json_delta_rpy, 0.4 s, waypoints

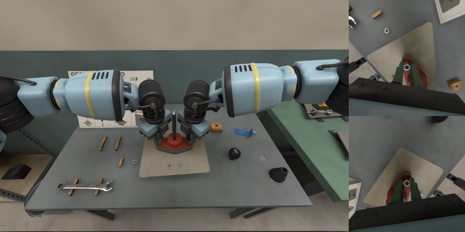R 481 -63 901, -1 1 -100, -77 -64 0, 16. L 480 62 905, 1 -1 -100, 77 -64 1, 16. Base. Head 0 46. Camera 185 0 1335, 70 0 -72, 0 -100 0

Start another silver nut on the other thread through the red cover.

{"right": {"position": {"x": 0.3, "y": -0.2, "z": -8.4}, "rotation": {"roll": 0.1, "pitch": 0.0, "yaw": -0.9}, "grip": 0.09}, "left": {"position": {"x": -0.2, "y": -0.4, "z": -10.0}, "rotation": {"roll": 0.0, "pitch": 0.1, "yaw": 0.2}, "grip": 0.09}, "base": {"forward": 0.3, "left": -0.3, "turn_left": 0.0}}
